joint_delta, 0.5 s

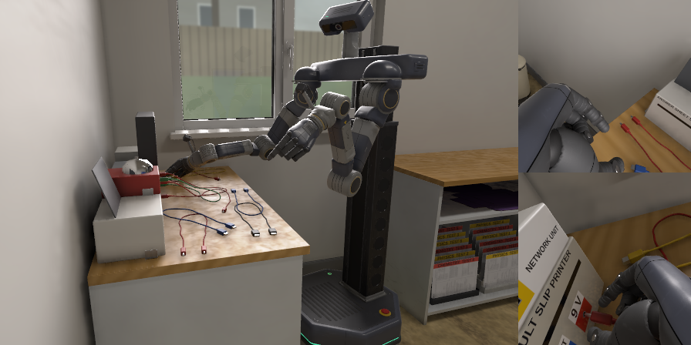R joints 38 40 -55 62 -30 -66 153, 660 -438 805, 83 -21 -52, -28 -96 -7, 14, tips 14 27 124, 16 67 126, 6 44 74, -10 40 66, -22 40 58. L joints -3 27 21 122 3 -92 47, 526 266 996, 56 -46 -68, -64 -77 -1, 19, tips 15 -23 124, 15 -71 125, 6 -43 74, -10 -40 66, -22 -39 59. Torso joints 521. Base. Camera 1008 1091 1175, -46 -86 -23, -88 47 0

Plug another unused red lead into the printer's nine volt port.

R484507496487484465494501t500499500i500500500m500500500r500500500l501499501 L500500500500500500500501t500500500i500500500m500500500r500500500l501499499 B500500500
